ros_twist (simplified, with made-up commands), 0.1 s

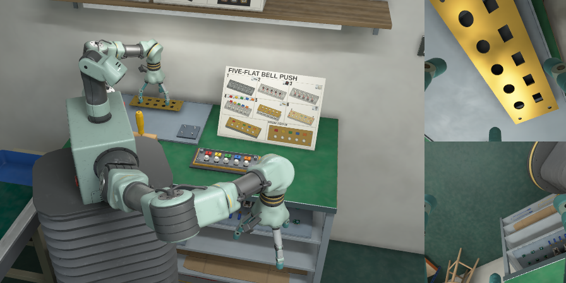R 383 -436 277, 0 0 -100, 0 100 0, 142, tips 0 -82 147, 71 41 147, -71 41 147. L 310 686 70, 0 -3 -100, 49 87 -2, 126, tips 0 70 147, 61 -36 147, -62 -36 147. Base. Camera -16 -1226 1254, 24 76 -60, 96 -30 0

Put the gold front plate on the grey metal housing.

right_twist: {linear: {x: 0.000, y: 0.000, z: 0.000}, angular: {x: 0.00, y: 0.00, z: 0.00}}
right_gripper: {position: 0.142}
right_thumb: {thumb_x: 0.000, thumb_y: 0.000, thumb_z: 0.000}
right_index: {index_x: 0.000, index_y: 0.000, index_z: 0.000}
right_middle: {middle_x: 0.000, middle_y: 0.000, middle_z: 0.000}
left_twist: {linear: {x: 0.004, y: 0.005, z: -0.015}, angular: {x: 0.00, y: 0.07, z: -0.09}}
left_gripper: {position: 0.126}
left_thumb: {thumb_x: 0.000, thumb_y: 0.000, thumb_z: 0.000}
left_index: {index_x: 0.000, index_y: 0.000, index_z: 0.000}
left_middle: {middle_x: 0.000, middle_y: 0.000, middle_z: 0.000}
cmd_vel: {linear: {x: 0.000, y: 0.000}, angular: {z: 0.00}}
